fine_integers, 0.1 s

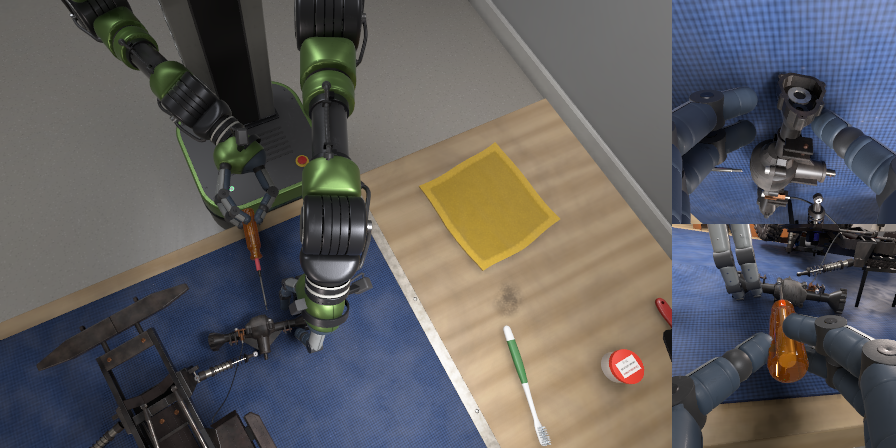R 560 -141 56, 96 -24 -10, -21 -94 26, 8, tips 0 -14 144, 12 8 145, -12 14 146. L 744 -137 28, -8 -30 -95, 99 -14 -4, 33, tips 0 26 146, 12 -25 146, -12 -25 146. Camera 847 -165 722, -30 21 -93, 44 90 6
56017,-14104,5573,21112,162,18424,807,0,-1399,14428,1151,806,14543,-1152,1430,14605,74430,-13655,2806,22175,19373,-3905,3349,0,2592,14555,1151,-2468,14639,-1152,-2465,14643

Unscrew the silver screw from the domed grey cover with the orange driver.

56126,-14123,5521,21103,165,18425,0,0,926,13307,1152,-1088,13537,-1151,-1044,13326,74380,-13670,2699,22174,19374,-3903,3330,0,2572,14585,1152,-2401,14645,-1152,-2407,14651
